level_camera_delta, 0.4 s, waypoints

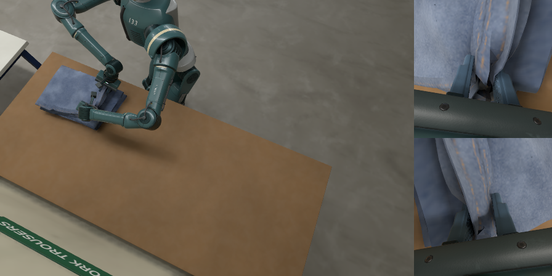R -562 1090 637, -57 81 -15, -80 -51 32, 25. L -604 1091 530, -32 81 49, 79 51 -32, 26. Base. Camera 1181, 0 95 32, 100 0 0

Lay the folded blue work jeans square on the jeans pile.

R506501497498500495515 L505503498497500493514 B501500500
